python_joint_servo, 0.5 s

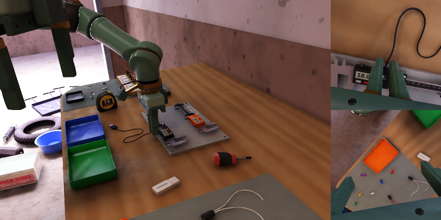R joints 123 1 -97 86 -95 103 -130, 406 63 309, 0 0 -100, 0 100 0, 110. L joints 81 71 -98 97 -121 81 -142, 431 427 33, 0 0 -100, -55 83 0, 11. Torso joints 350. Camera 663 -252 423, -25 87 -42, 97 23 -9
right.servo_j([2.144, 0.019, -1.701, 1.501, -1.664, 1.805, -2.273])
right.gripper.move(0.110)
left.servo_j([1.405, 1.236, -1.702, 1.690, -2.115, 1.418, -2.475])
left.gripper.move(0.011)
torso.move(0.350)

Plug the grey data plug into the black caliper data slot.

right.servo_j([2.144, 0.016, -1.702, 1.496, -1.663, 1.806, -2.276])
left.servo_j([1.406, 1.230, -1.701, 1.672, -2.119, 1.414, -2.483])
left.gripper.move(0.000)
